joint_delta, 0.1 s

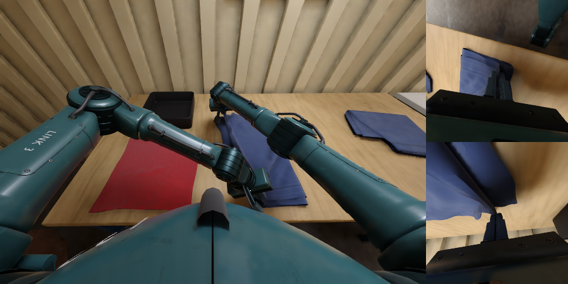R joints 70 -5 -64 34 28 -66 44, 712 -56 847, 55 -14 -82, 8 99 -11, 1. L joints 86 6 -110 112 63 -42 118, 282 -151 842, -1 -56 -83, 0 83 -56, 5. Torso joints 361. Base. Head 0 48. Camera 108 0 1287, 67 0 -74, 0 -100 0

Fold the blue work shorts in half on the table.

R500481502459499532492499 L495505496503490502502501 B500500500
